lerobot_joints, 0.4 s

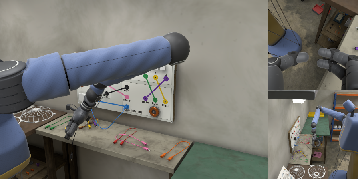R joints 102 38 -121 126 -37 13 144, 519 -3 895, -26 49 -83, 85 52 4, 20, tips 0 -22 158, 15 21 160, -15 21 160. Torso joints 700. Base. Camera -398 -933 1526, 83 48 -29, 50 -87 -1
{"j1.pos": 101.8, "j2.pos": 38.2, "j3.pos": -121.0, "j4.pos": 125.9, "j5.pos": -37.3, "j6.pos": 12.9, "j7.pos": 143.8, "grip.pos": 13, "thumb_x.pos": 0.0, "thumb_y.pos": -21.8, "thumb_z.pos": 158.3, "index_x.pos": 15.2, "index_y.pos": 20.8, "index_z.pos": 159.8, "middle_x.pos": -15.2, "middle_y.pos": 20.6, "middle_z.pos": 159.7, "t1.pos": 699.5, "forward.pos": 0.0, "left.pos": 0.0, "turn_left.pos": 0.0}

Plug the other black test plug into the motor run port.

{"j1.pos": 87.7, "j2.pos": 51.3, "j3.pos": -120.4, "j4.pos": 129.5, "j5.pos": -19.0, "j6.pos": 0.9, "j7.pos": 148.2, "grip.pos": 13, "thumb_x.pos": 0.0, "thumb_y.pos": -21.4, "thumb_z.pos": 158.6, "index_x.pos": 15.2, "index_y.pos": 20.3, "index_z.pos": 160.0, "middle_x.pos": -15.2, "middle_y.pos": 20.2, "middle_z.pos": 159.7, "t1.pos": 699.4, "forward.pos": -0.1, "left.pos": 0.0, "turn_left.pos": 0.0}
